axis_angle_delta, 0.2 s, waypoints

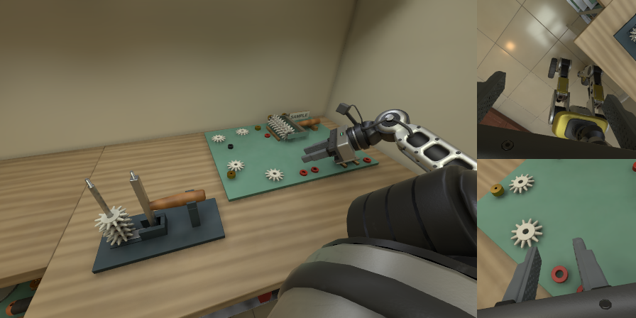R 278 -541 942, 74 28 -61, 35 -94 0, 37. L 365 233 1301, 0 0 -100, 0 -100 0, 110. Base. Head -46 37. Camera 101 -63 1271, 56 -57 -60, -72 -70 0

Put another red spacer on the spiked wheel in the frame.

right position: -2.1 -2.5 -1.1; rotation: -0.17 0.17 0.97 2.1
left position: 0.0 0.0 0.0
base: 0.0 0.0 0.0
